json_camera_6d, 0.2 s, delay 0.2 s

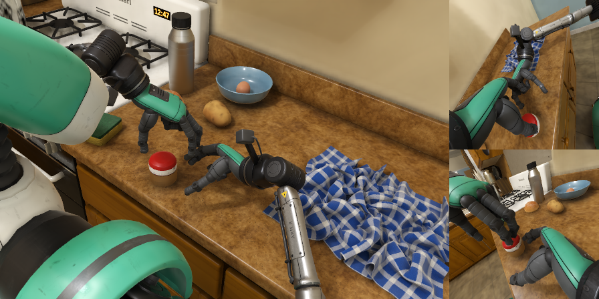R -71 51 855, -86 41 29, -4 -62 78, 84, tips 15 -3 125, 24 96 126, 6 97 125, -10 40 66, -21 39 60. L -113 -3 807, -6 78 62, -100 -1 -8, 78, tips 15 0 124, 24 -93 125, 6 -93 125, -10 -40 66, -21 -39 60. Camera 635, 7 -78 -62
{"right": {"position": [-0.071, 0.051, 0.855], "rotation": [-0.502, -0.664, -0.554, -0.038, -0.623, 0.781], "gripper": 0.084, "thumb": [0.015, -0.003, 0.125], "index": [0.024, 0.096, 0.126], "middle": [0.006, 0.097, 0.125], "ring": [-0.010, 0.040, 0.066], "little": [-0.021, 0.039, 0.060]}, "left": {"position": [-0.113, -0.003, 0.807], "rotation": [0.054, 0.623, -0.781, -0.997, -0.013, -0.079], "gripper": 0.078, "thumb": [0.015, 0.000, 0.124], "index": [0.024, -0.093, 0.125], "middle": [0.006, -0.093, 0.125], "ring": [-0.010, -0.040, 0.066], "little": [-0.021, -0.039, 0.060]}}

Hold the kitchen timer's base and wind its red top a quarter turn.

{"right": {"position": [-0.084, 0.029, 0.879], "rotation": [-0.503, -0.664, -0.553, -0.038, -0.622, 0.782], "gripper": 0.084, "thumb": [0.015, -0.002, 0.125], "index": [0.024, 0.096, 0.126], "middle": [0.006, 0.097, 0.125], "ring": [-0.010, 0.040, 0.066], "little": [-0.021, 0.039, 0.060]}, "left": {"position": [-0.127, -0.025, 0.831], "rotation": [0.054, 0.623, -0.781, -0.997, -0.013, -0.079], "gripper": 0.078, "thumb": [0.015, -0.001, 0.124], "index": [0.024, -0.093, 0.125], "middle": [0.006, -0.093, 0.125], "ring": [-0.010, -0.041, 0.066], "little": [-0.021, -0.039, 0.059]}}
